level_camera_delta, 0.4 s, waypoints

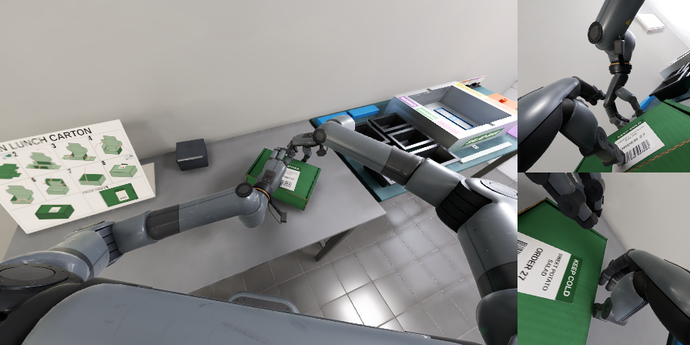R 159 567 520, 1 100 1, -78 0 63, 32, tips 17 22 123, 26 71 125, 6 71 125, -15 72 121. L 89 512 416, 35 63 69, -28 77 -57, 94, tips 17 6 123, 29 -103 125, 6 -105 124, -18 -105 121. Base. Head 8 52. Camera 1445, 0 79 61, 100 0 0

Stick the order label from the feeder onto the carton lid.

R500500500500500500499t500500501i500500501m500499500r499501500 L500501500501500500499t500499499i500498499m500500500r500500500
